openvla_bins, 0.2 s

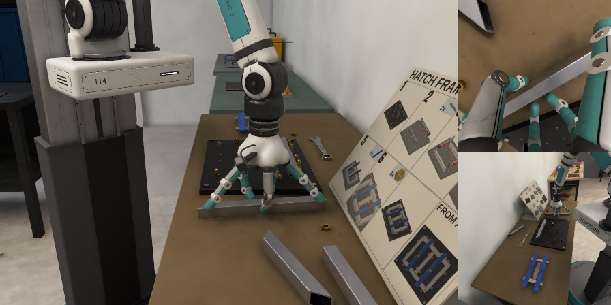R 69 100 800, 1 94 34, -12 -34 93, 43, tips 0 -30 146, 112 -36 129, 17 24 147, -17 24 146, -112 -36 129. Base. Camera 1255, -1 -94 -34

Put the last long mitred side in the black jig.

128 128 128 128 128 128 66 128 128 128 128 128 128 127 126 128 129 127 129 128 128 128 128 128 128
